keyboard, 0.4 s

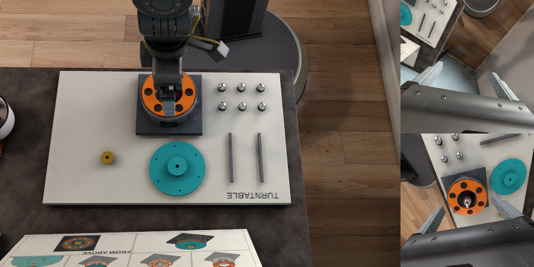R -34 690 376, 0 100 -1, 3 -1 -100, 110. L 381 461 304, 0 100 0, 92 0 38, 110. Camera 1564, 3 93 37, 100 -3 0

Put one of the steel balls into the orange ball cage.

R> d62 f16 s1 x39
